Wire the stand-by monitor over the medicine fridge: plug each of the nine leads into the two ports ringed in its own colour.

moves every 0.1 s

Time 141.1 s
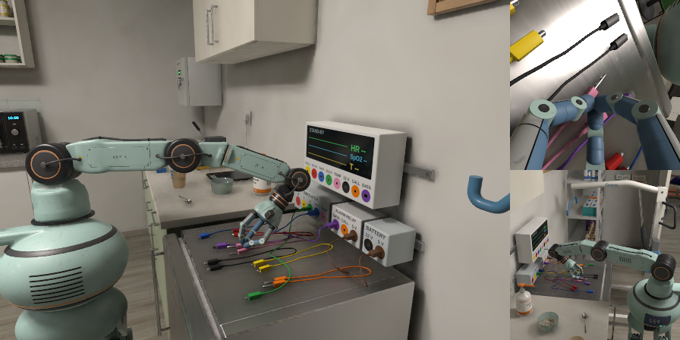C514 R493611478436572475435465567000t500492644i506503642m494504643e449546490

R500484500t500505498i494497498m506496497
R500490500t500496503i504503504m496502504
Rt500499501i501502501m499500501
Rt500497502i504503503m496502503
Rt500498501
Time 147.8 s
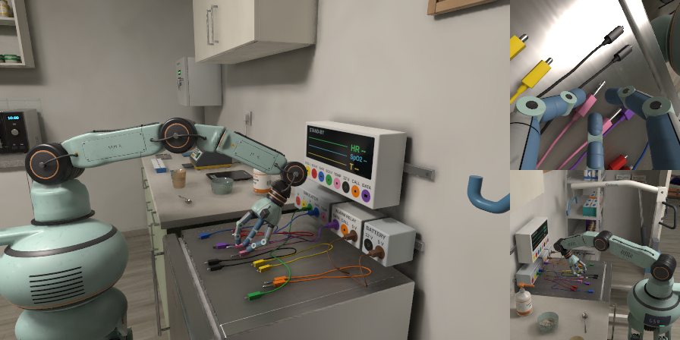C514 R494609471442579480435469570026t500479646i519510647m482511647e448534486

R504499499498494508500
hold
hold
hold
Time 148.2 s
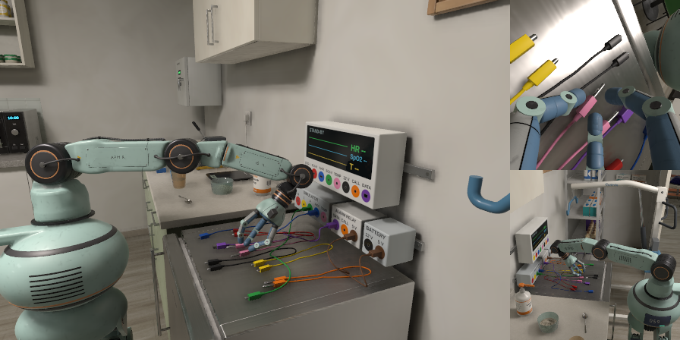C514 R495609471438574475434466567026t500479646i519510647m482511647e449546486

hold
R499506507499495502500i499500500m501499500
R497512512498491503500t500504499i494497498m505497498
R498515510498493502500t500501500i499500500m501499500
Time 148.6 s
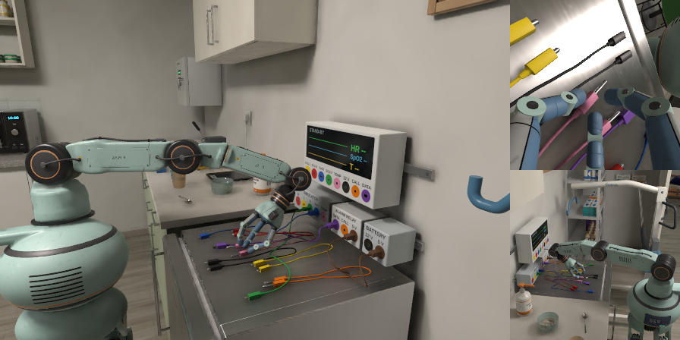C514 R494612474438572469429465562022t500481646i516509646m484509646e449547489

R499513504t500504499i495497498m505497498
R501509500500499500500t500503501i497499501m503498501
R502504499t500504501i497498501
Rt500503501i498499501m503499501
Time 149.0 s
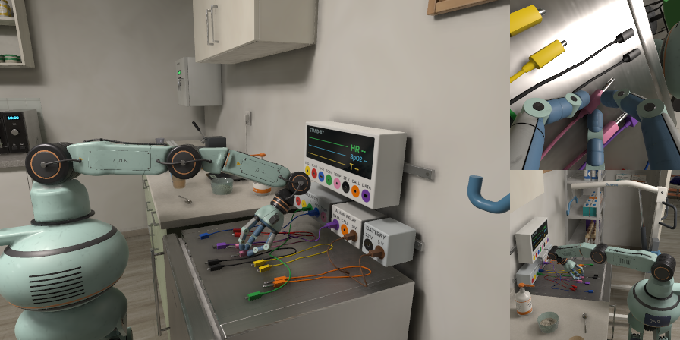C514 R495615474438572468428465561015t500485647i513508647m487508647e449551490

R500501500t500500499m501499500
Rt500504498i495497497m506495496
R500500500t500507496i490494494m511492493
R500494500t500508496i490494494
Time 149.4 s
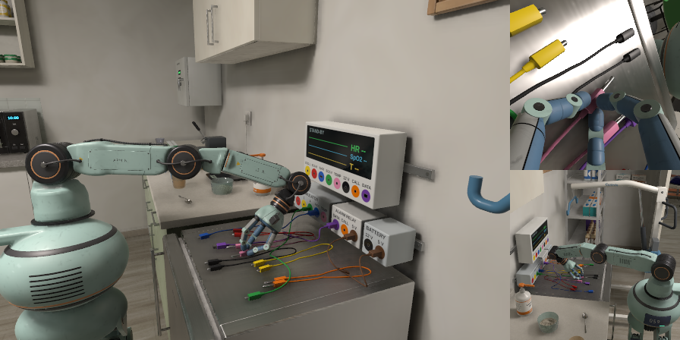C514 R495615474438572468428465561010t500486646i509505644m489508646e449551490

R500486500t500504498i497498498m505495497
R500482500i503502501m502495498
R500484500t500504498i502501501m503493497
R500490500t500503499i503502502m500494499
